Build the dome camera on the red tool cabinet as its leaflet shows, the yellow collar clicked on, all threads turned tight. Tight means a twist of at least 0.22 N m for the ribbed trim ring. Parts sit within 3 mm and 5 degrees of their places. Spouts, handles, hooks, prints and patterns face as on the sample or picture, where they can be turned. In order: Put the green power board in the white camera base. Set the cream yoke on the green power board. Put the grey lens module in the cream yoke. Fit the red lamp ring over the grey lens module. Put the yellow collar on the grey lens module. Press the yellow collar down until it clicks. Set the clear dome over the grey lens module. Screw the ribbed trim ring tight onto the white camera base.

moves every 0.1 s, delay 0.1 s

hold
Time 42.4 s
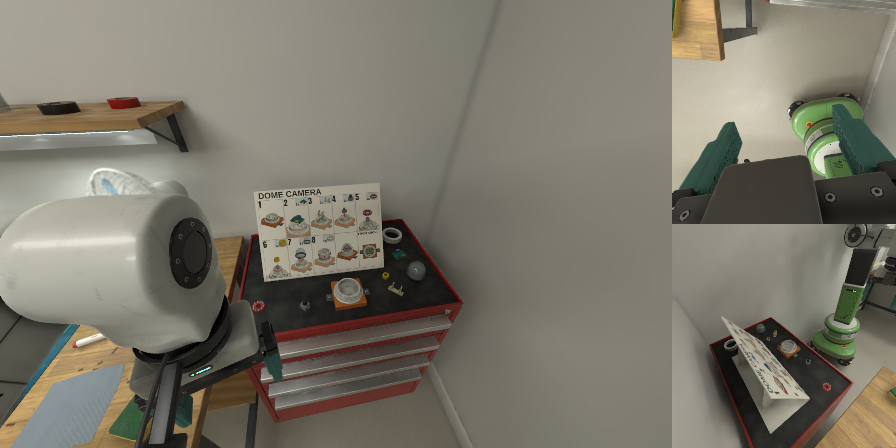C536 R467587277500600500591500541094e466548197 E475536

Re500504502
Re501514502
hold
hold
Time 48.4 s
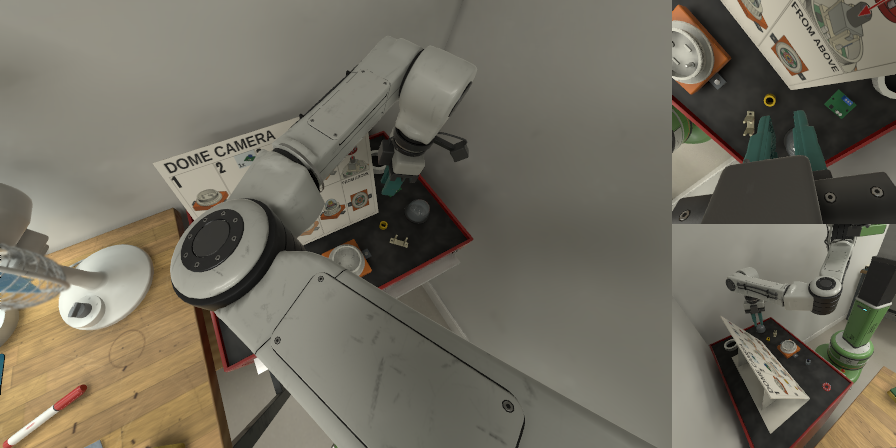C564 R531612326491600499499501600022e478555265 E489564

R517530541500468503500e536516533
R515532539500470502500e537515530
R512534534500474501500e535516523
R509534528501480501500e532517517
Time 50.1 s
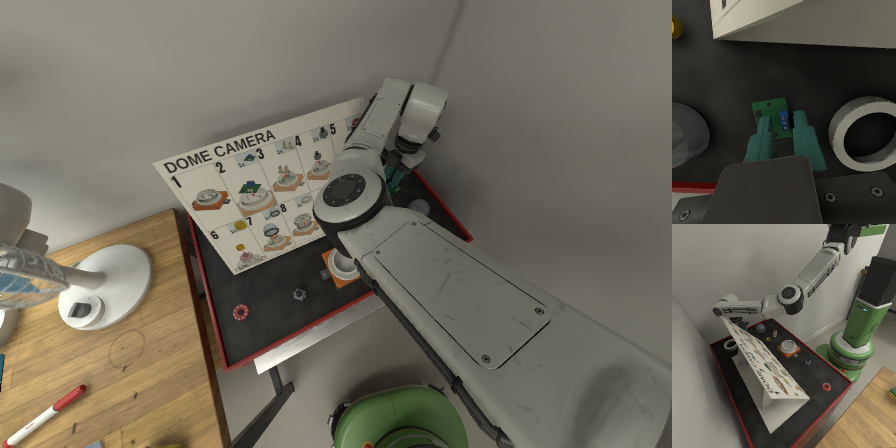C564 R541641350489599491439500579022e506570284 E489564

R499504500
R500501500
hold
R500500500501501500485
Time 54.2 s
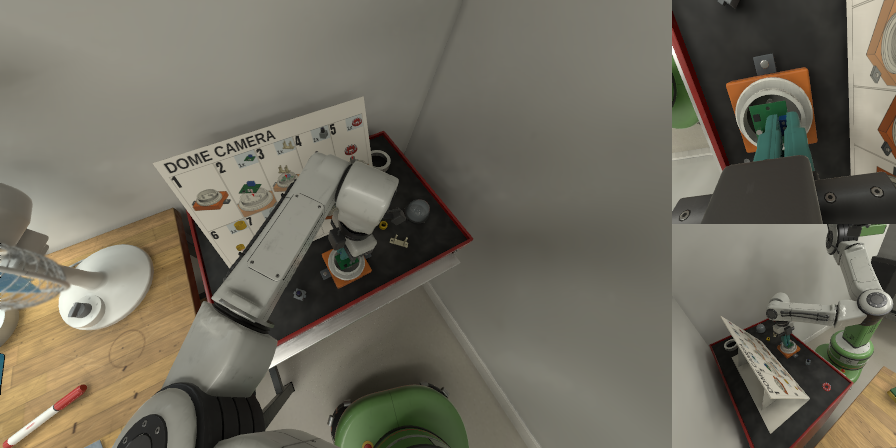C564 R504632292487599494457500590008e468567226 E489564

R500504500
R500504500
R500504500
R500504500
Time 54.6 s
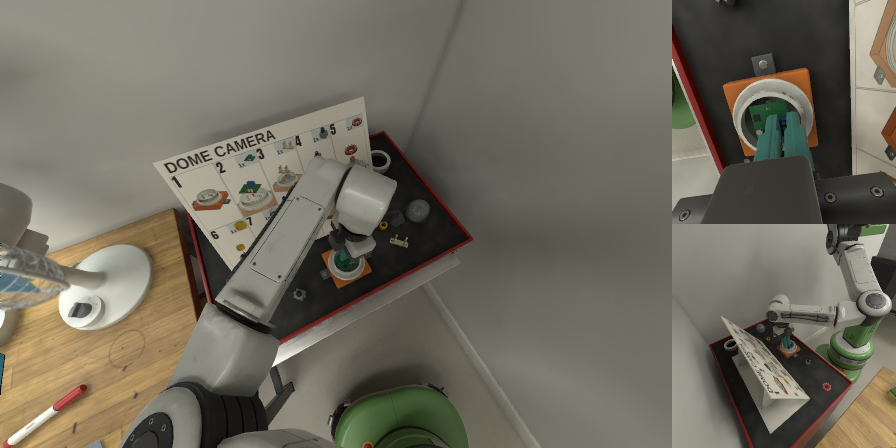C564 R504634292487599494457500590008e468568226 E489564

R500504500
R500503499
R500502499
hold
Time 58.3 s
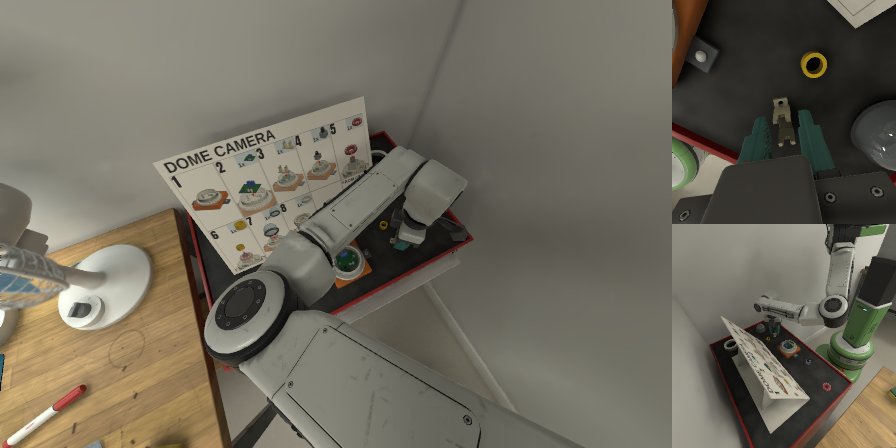C564 R542642303500600500532500595030e478573251 E489564

hold
hold
hold
hold
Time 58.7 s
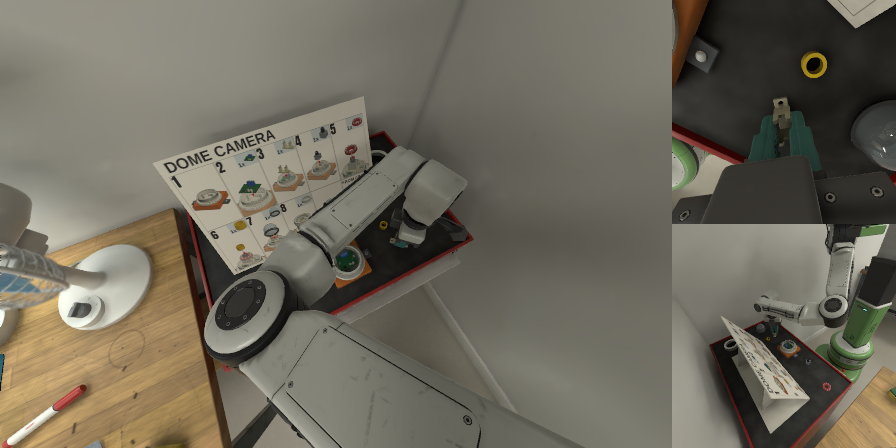C564 R542642303500600500532500595016e478573251 E489564

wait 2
R500495500
R500489499500501500500
R497483498500505500500
R494479497500510500500e491483501
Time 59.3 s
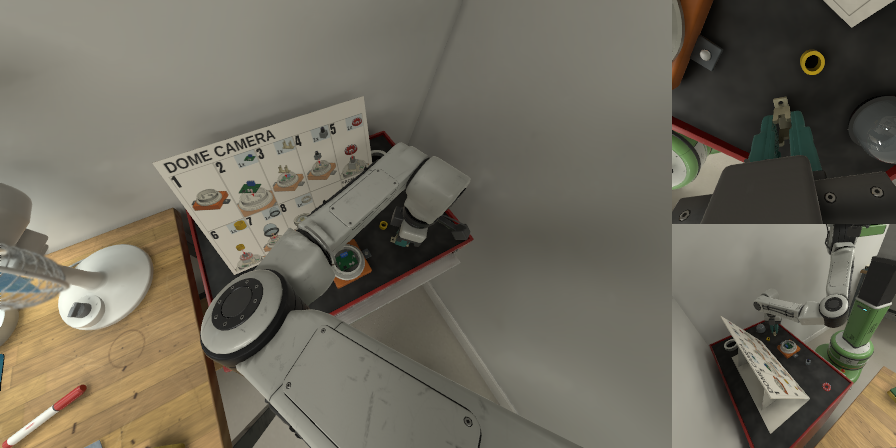C564 R542639303500600500533500594016e478572252 E489564

R489479496500519500500e487476499
R485482494500528500500
R482485493500537500500
R480488492499543500500
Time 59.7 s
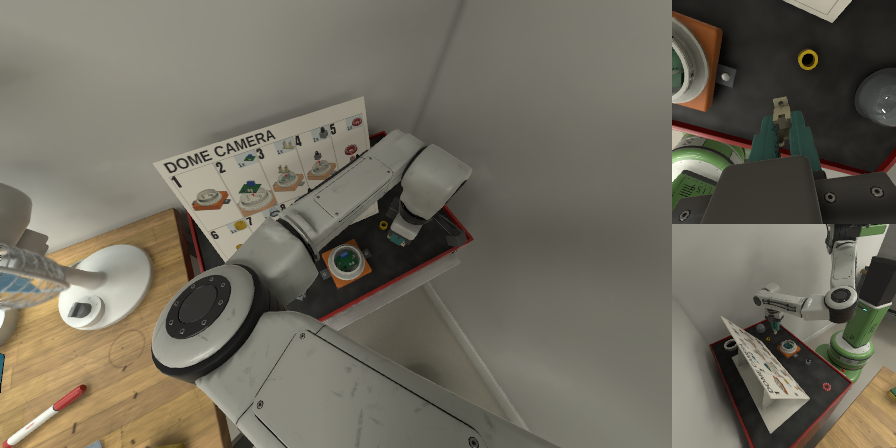C564 R537630301500600501562499578016e473563251 E489564

R479490491499546500500e485469490
R479492490500547500500e486469488
R478493490500547500500
R477495491500547500500
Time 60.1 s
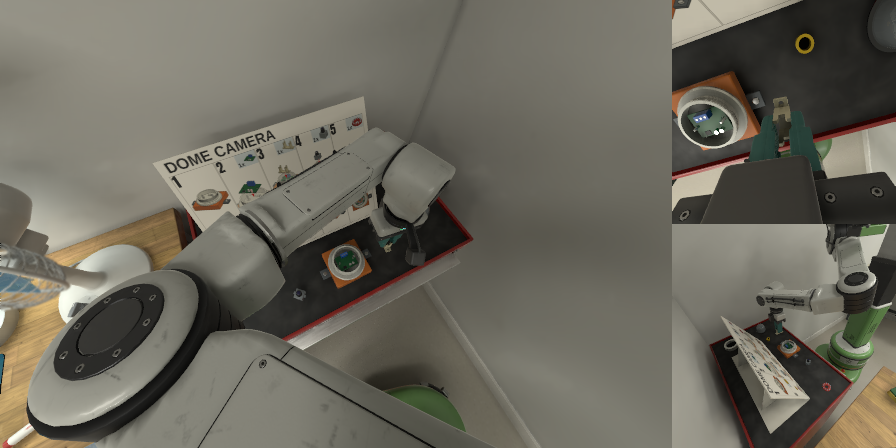C564 R528627298500600500597500522016e467551246 E489564

R477496491499548500500
R477497491500548500500e493492479
R477499491500547500500e493500474
R478501490500546500500e495504474
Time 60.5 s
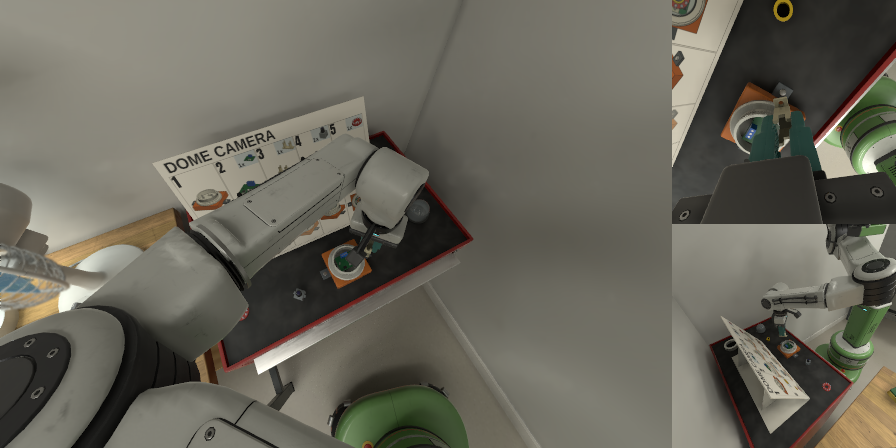C564 R518625294500600500589500454016e463543239 E489564

R478503491500541500500e496498479
R478505491500534500500e496499478
R482507492500524501500e498508479
R487508494500514500500e500511484
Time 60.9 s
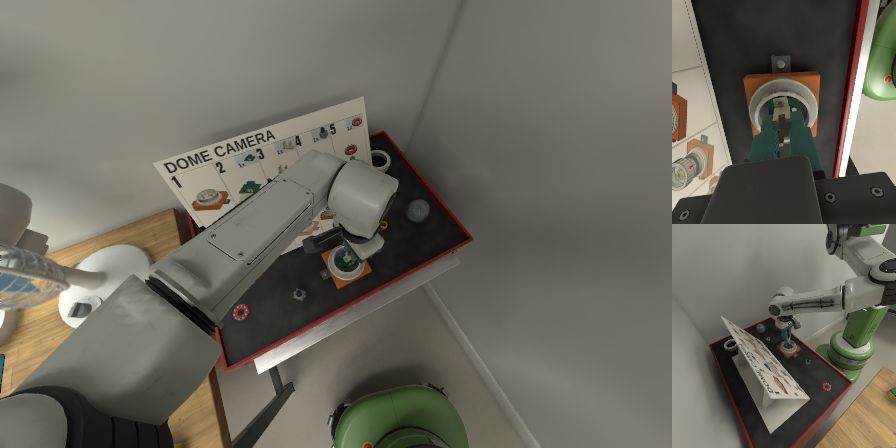C564 R508627290500600500552500414016e461543229 E489564

R493505497500507500500
R498502499
hold
hold
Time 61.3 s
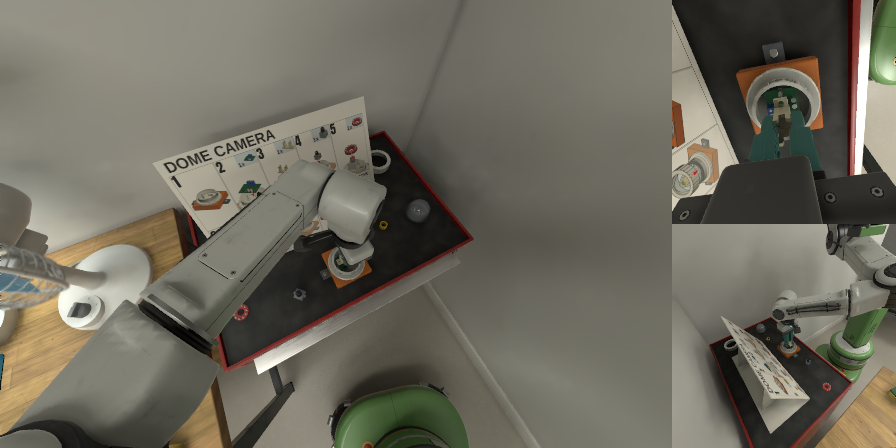C564 R506629289500600500543500410016e460546224 E489564

R501501501
R501503501
R501504500
R500504500
R500504500
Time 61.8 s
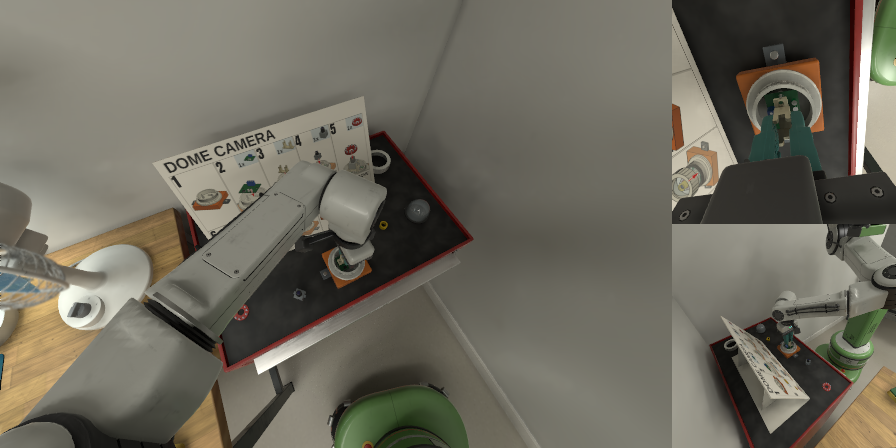C564 R506630289500600500543500410016e461547225 E489564

R500504500
R500505500
R500506500
R501505500
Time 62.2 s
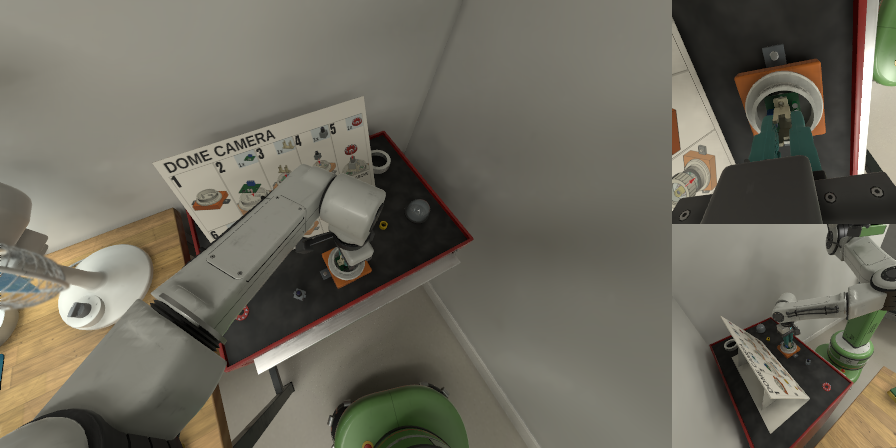C564 R506632289500600500543500410016e461548225 E489564

R501504500
R500503500
R500501500
hold
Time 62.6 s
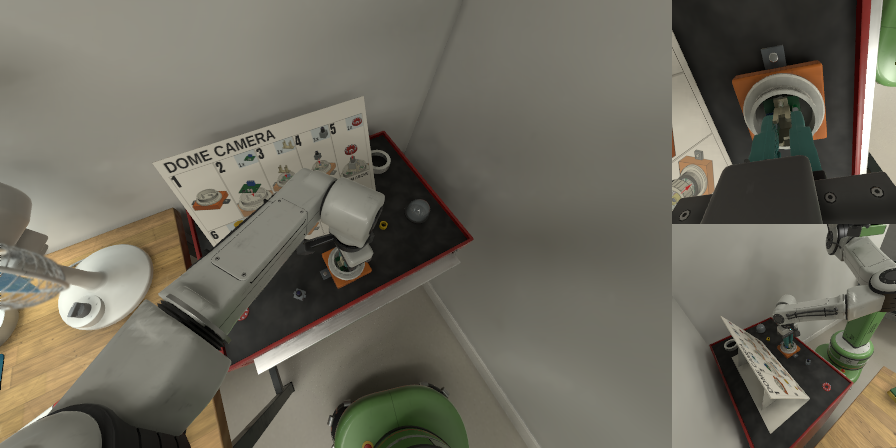C564 R506634289500600500543500410016e461549225 E489564

hold
R500500500500500500510
R500500500500500500508
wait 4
R500495500
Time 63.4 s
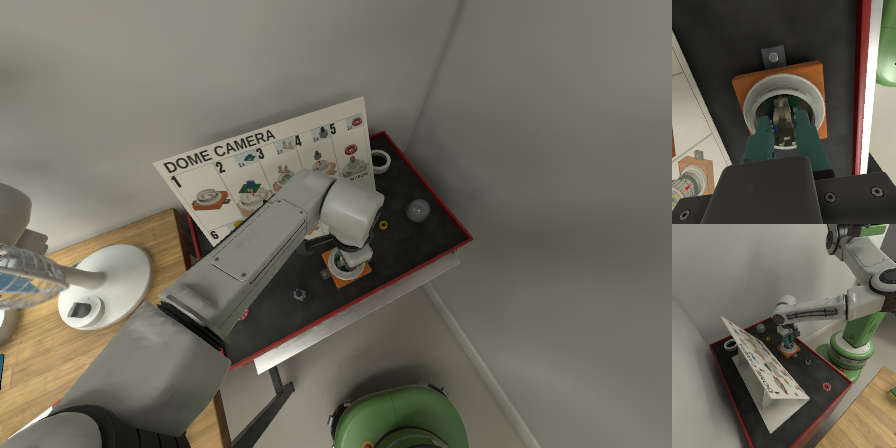C564 R506634289500600500543500410024e461549225 E489564

R500486500
R497480495500503500508
R492480485500507500500
R483485476500514500512e496486467
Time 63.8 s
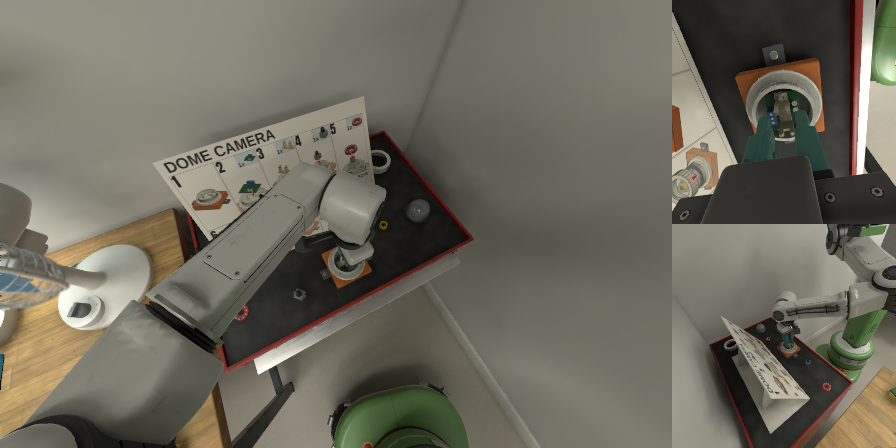C564 R506629289500600500542500409024e460546224 E489564

R474492468500521500500e498486457
R466500467500526500500
R460506471500528500500
R460511478500528500500
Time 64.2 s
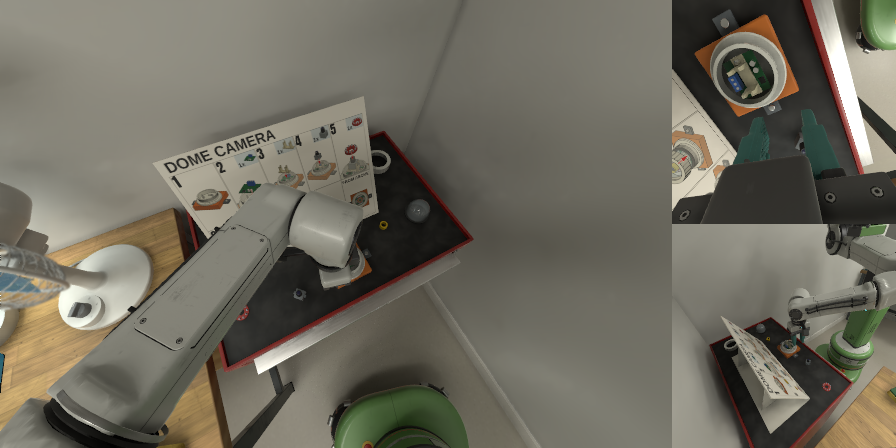C564 R495625277500600500515500401036e459539207 E489564

R463516486500527500500
R471517493500524500500
R481515497500518500500
R491510499500511500500
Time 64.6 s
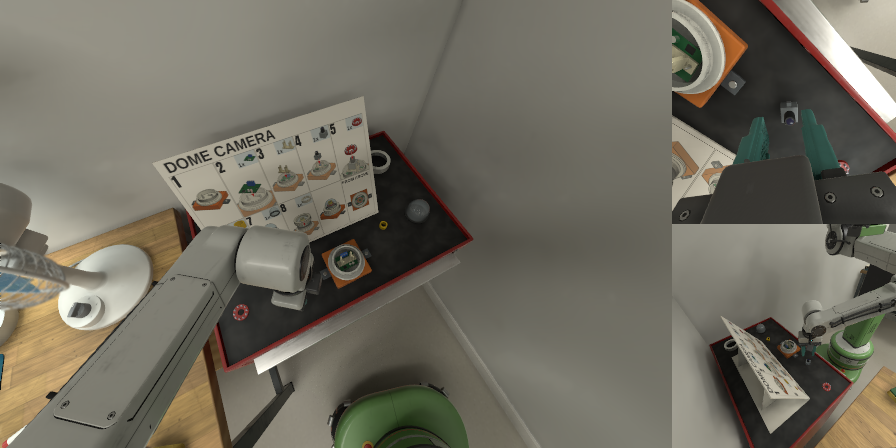C564 R480631270500600500477500403036e460537198 E489564

R497504500
hold
hold
hold
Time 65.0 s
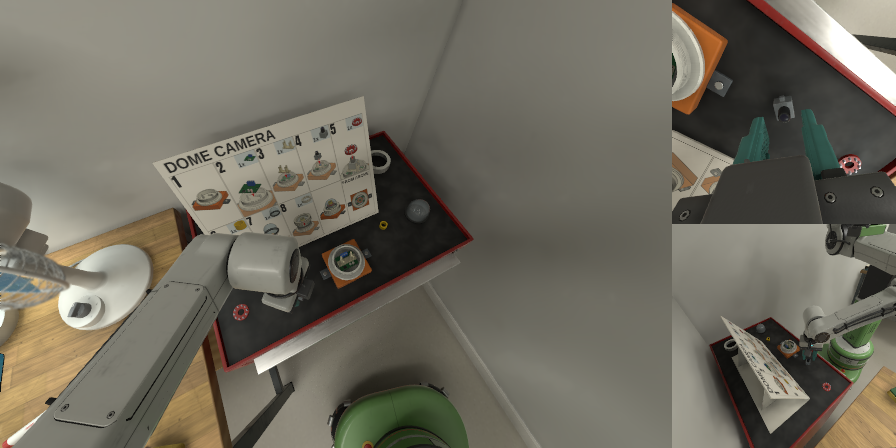C564 R477634270500600500467500406036e460538198 E489564

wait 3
R501504500
R501508500
R501512500
R501514500
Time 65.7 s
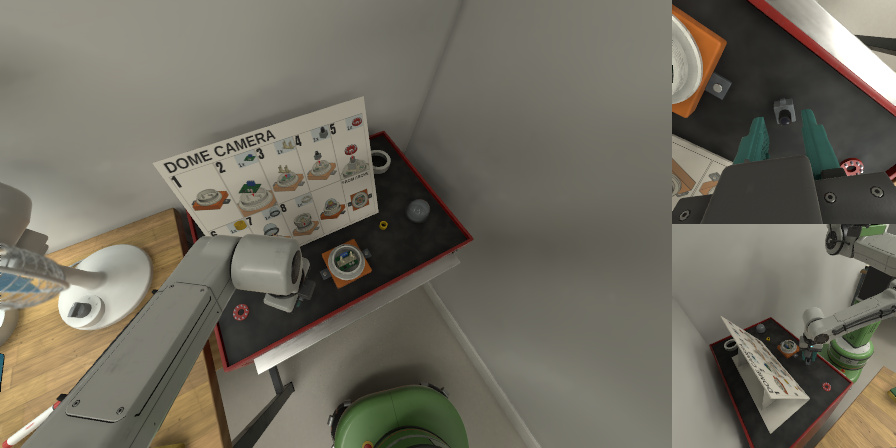C564 R477636270500600500467500405036e460539199 E489564

R500514499
R500513500e500505504
R500510500
R500507500
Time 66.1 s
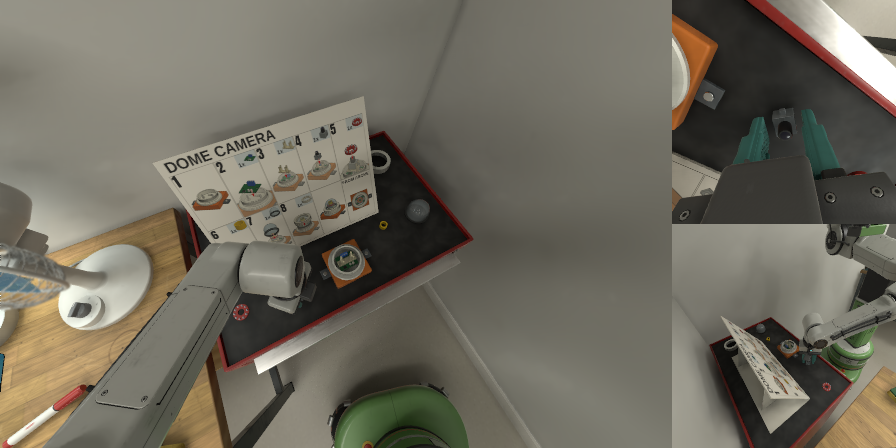C564 R477642270500600500467500406036e461543200 E489564

hold
hold
R500500500500499500477
hold
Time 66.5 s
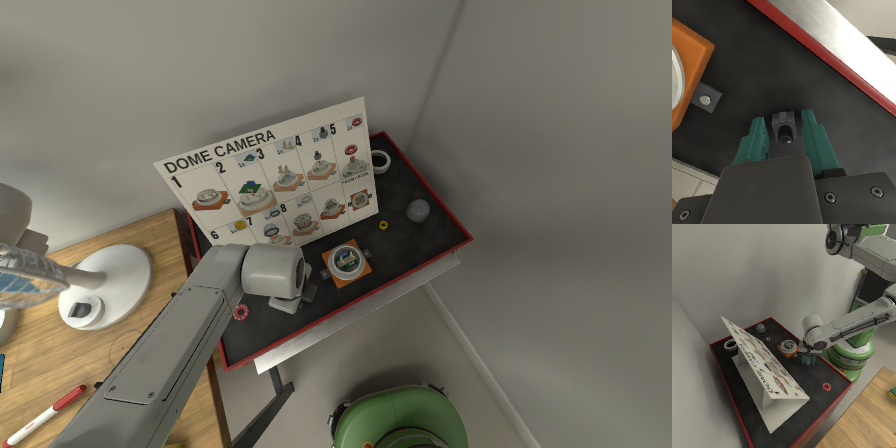C564 R477644270500600500467500405036e461544200 E489564

hold
hold
hold
hold
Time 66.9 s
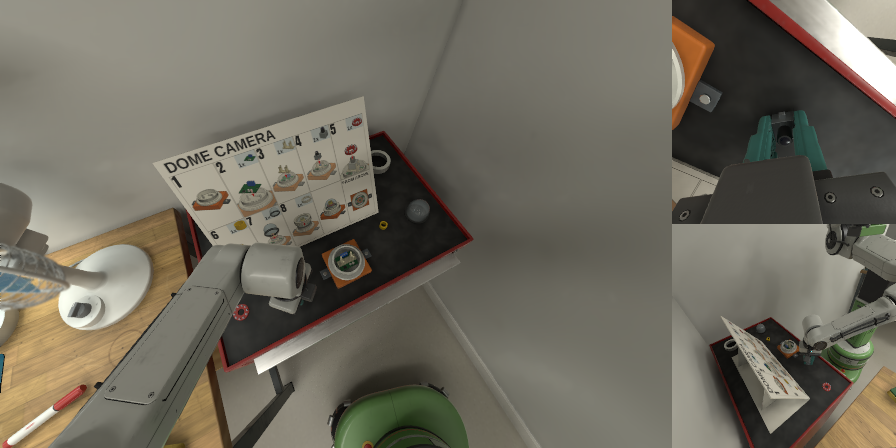C564 R477644270500600500468500405021e461544200 E489564

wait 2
R501495500
R501488500
R504476503500496500500
R511467507499490498500
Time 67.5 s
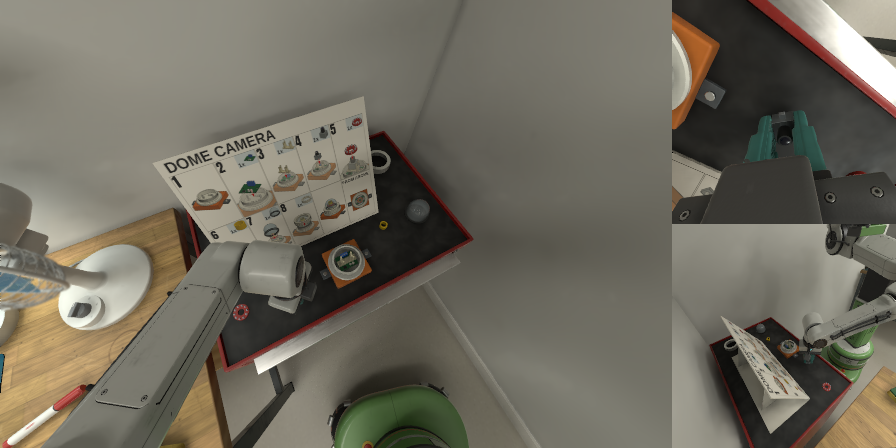C564 R478640270500600500469500405021e460543200 E489564

R522465514499482496500
R530468521499477495500
R537476526500474495500
R540484528500472494500e498507526
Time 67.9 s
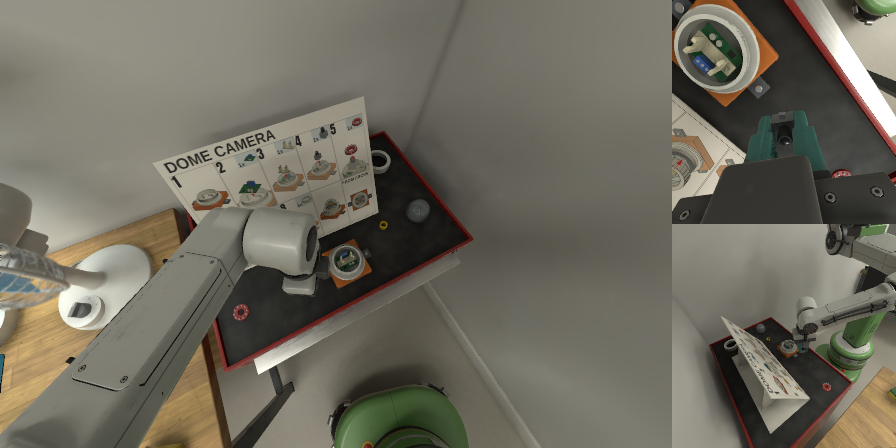C564 R488626277506600500496500400021e459538203 E489564

R539493526501472494500
R534501524501474495500
R525506517501479496500
R515508510501486497500
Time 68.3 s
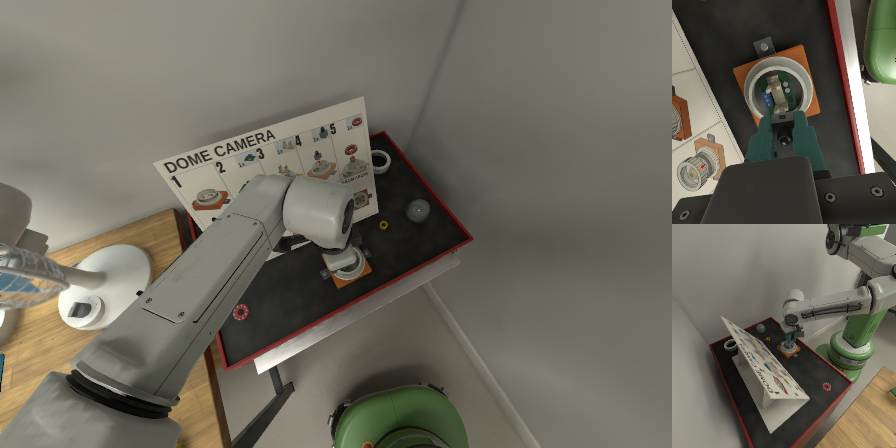C564 R503624288513599504534500406021e459543213 E489564

R507506505501493498500
hold
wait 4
R499499499
hold
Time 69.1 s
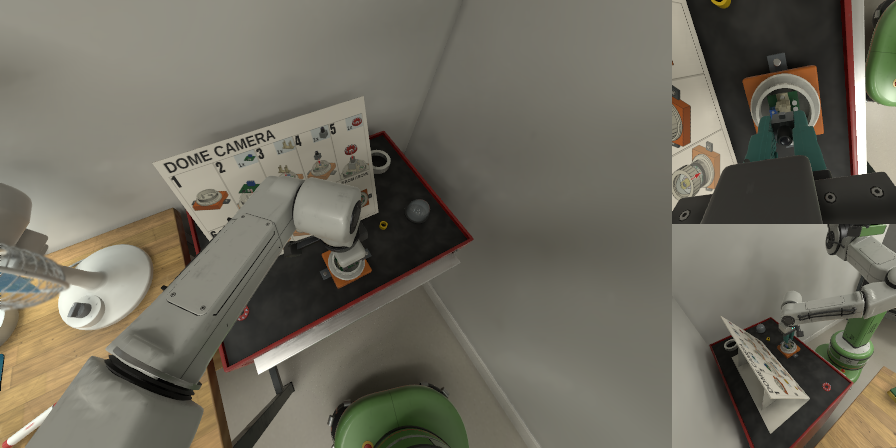C564 R506626289515599506543499410021e460548215 E489564

hold
hold
R501502500501499501500
R501504500
R501504500
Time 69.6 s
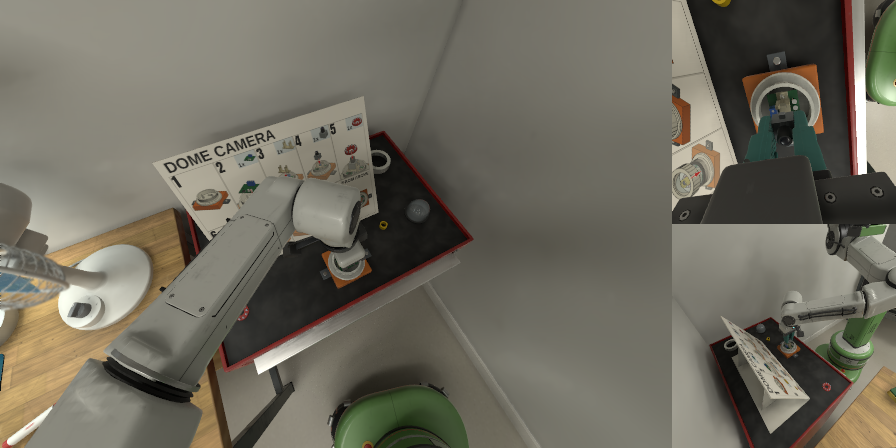C564 R506627289514599507544500410021e460548214 E489564

R500503500
R500502500
R500502500
hold
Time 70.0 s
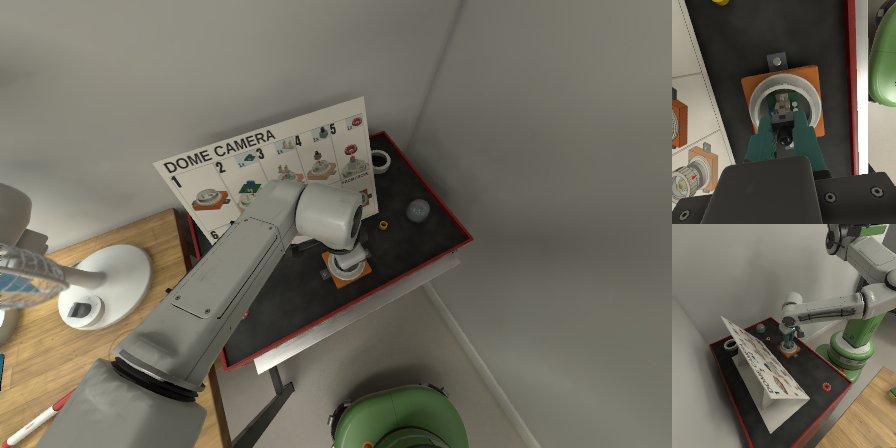C564 R506628289514599507544501410021e461549214 E489564

R499501499
R499501499
R500502500
R501502500499500503500
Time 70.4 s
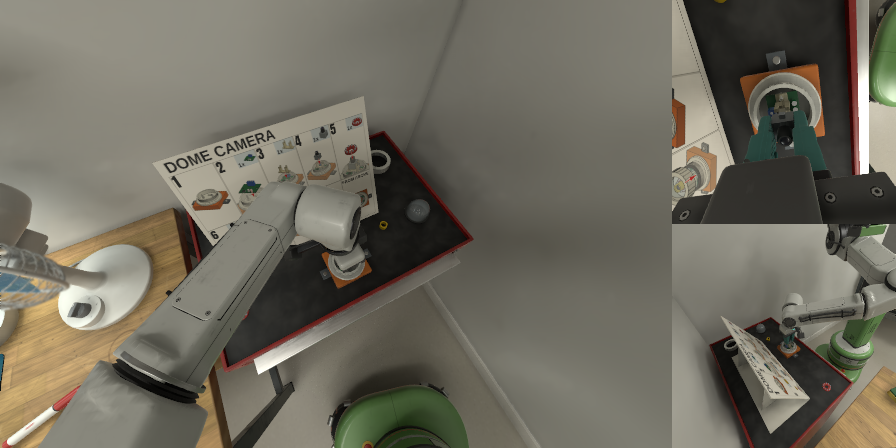C564 R506629289514599507544501410021e461549214 E489564

R501503500497500506500
R501503500496500508500
R501504501496500508500
R500506500497500506500
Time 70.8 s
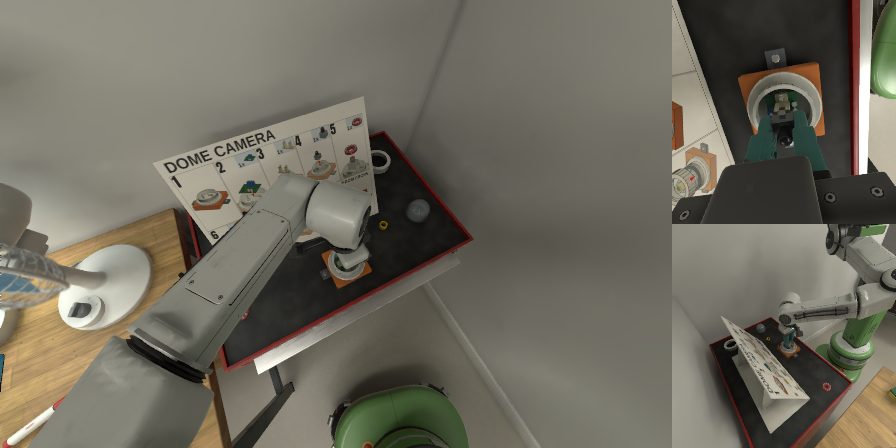C564 R506630289507600504544501410021e460548219 E489564

R500507500498500504500
R500508500
R500508500
R500508499
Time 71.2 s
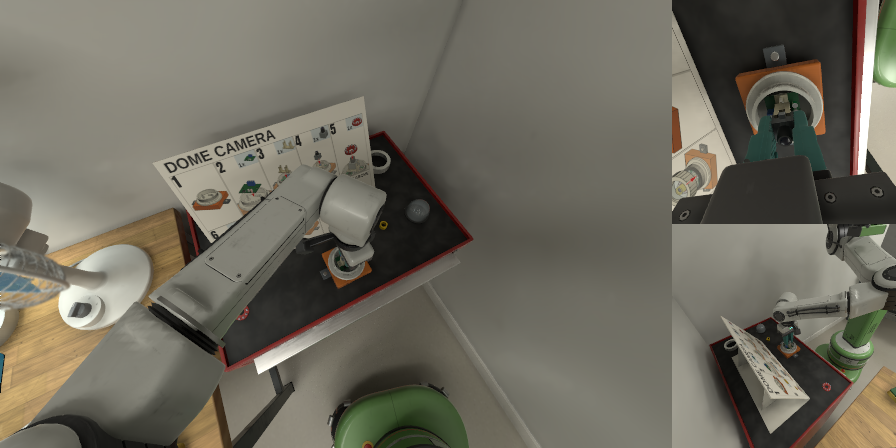C564 R506631289500600501544501410021e461548224 E489564

R500507499
hold
hold
R500503500
R500501500
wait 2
R500501500500500500510
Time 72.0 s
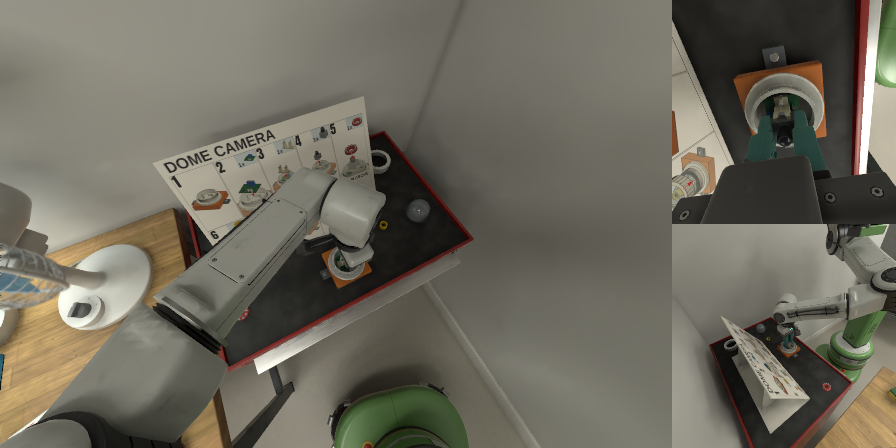C564 R506633289500600501544501410021e461548224 E489564

R500501500500500500509
hold
hold
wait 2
R500491499
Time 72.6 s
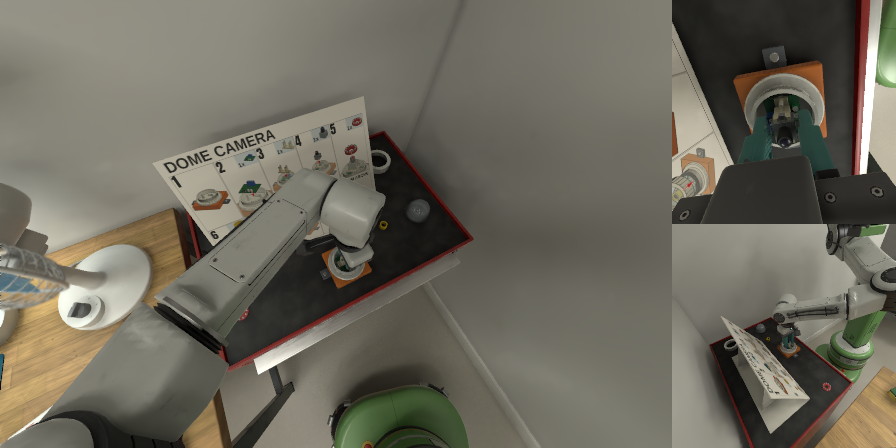C564 R506633289500600501544501410030e461548224 E489564

R500476499e497483500
R494468497500499500508e496483491
R484469493e497493476
R472476486500497500515e498495465
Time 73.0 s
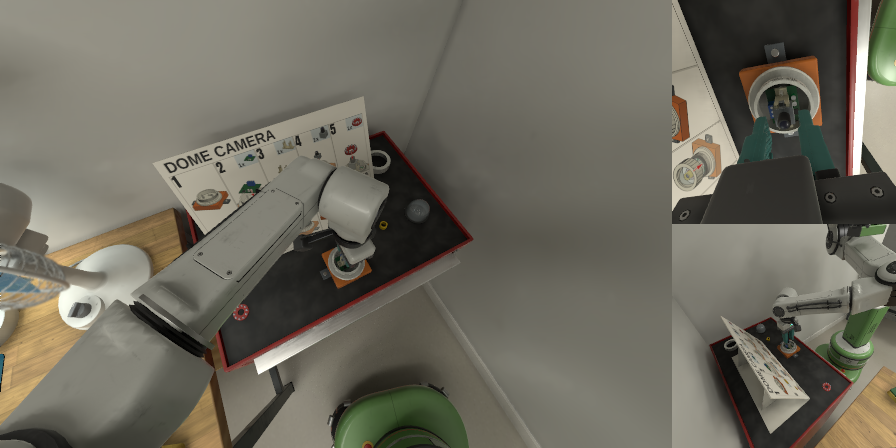C564 R505625289500600501544501410030e460544223 E489564

R461486481500495500500
R455494478499494500520
R453500477499493500500
R452504477500492500500
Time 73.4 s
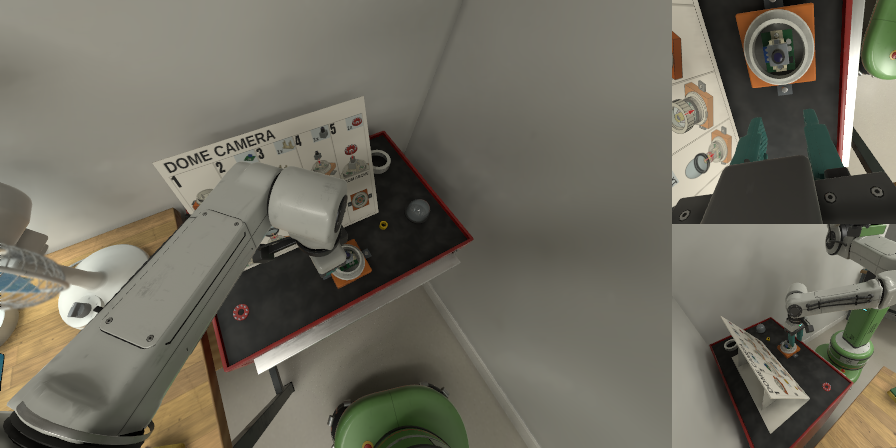C564 R490618282500600501550501413044e459541207 E489564

R452507477500492500500e506498468
R454510477500492500500e506498474
R455513478500492501500
R455517478500492501500
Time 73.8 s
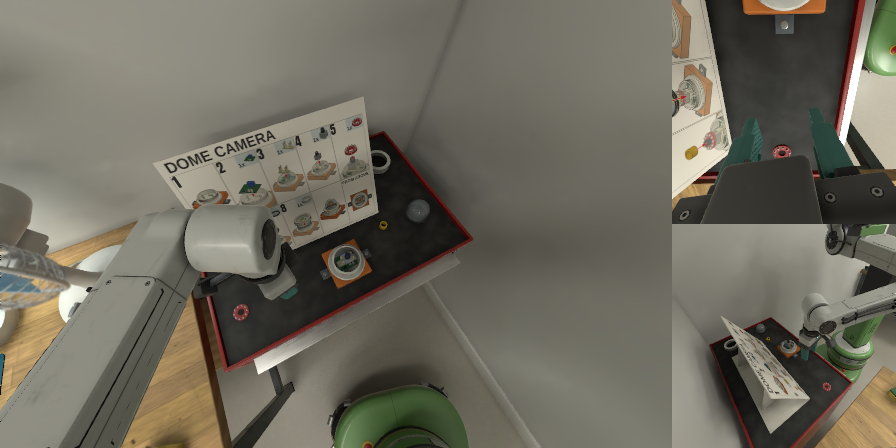C564 R470621272500600500559500420050e462540193 E489564

R456520479500492500500
R461523481500493500500
R467526483499493500500
R475524488499495501500
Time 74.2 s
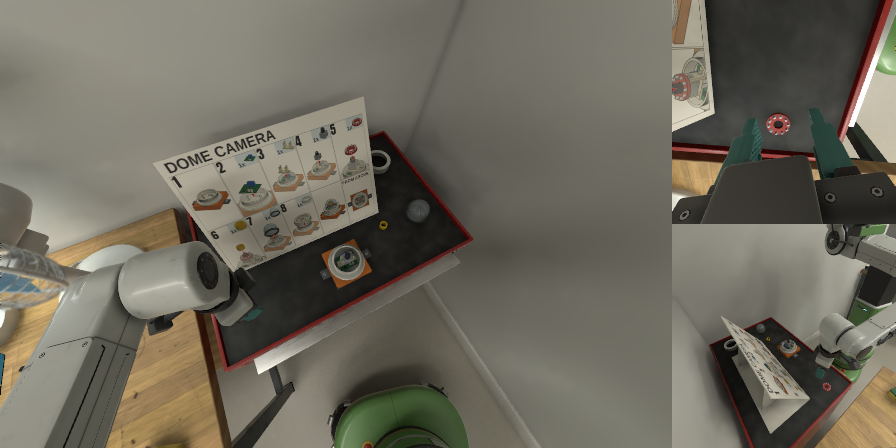C564 R451629264501600500568500427050e464545186 E489564

R485519493500497501500e501508502
R493512496500498501500
R497505499
R500501500
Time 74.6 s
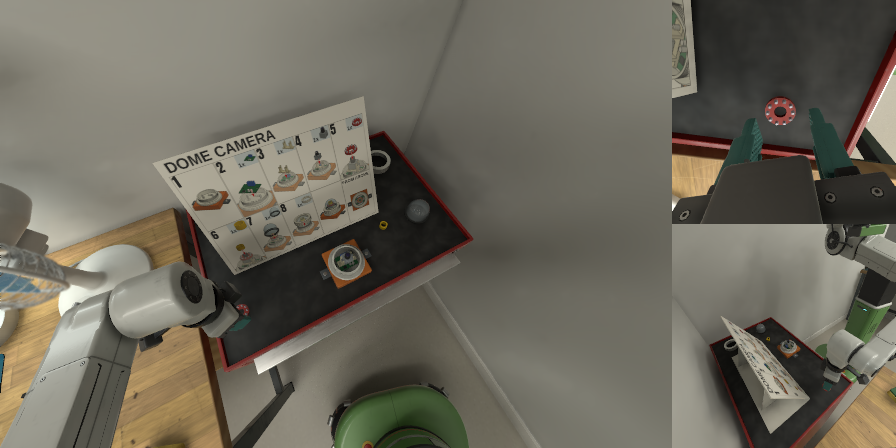C564 R443637260500600500572500431050e465549186 E489564

hold
hold
R500504502
R499510503
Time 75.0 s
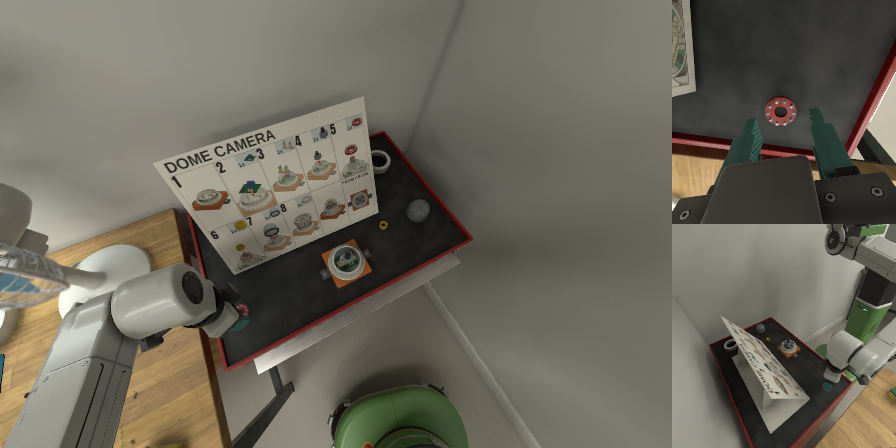C564 R443638260500600500572500431050e465549186 E489564

R499514502
R500514500
R500511500
R500508500
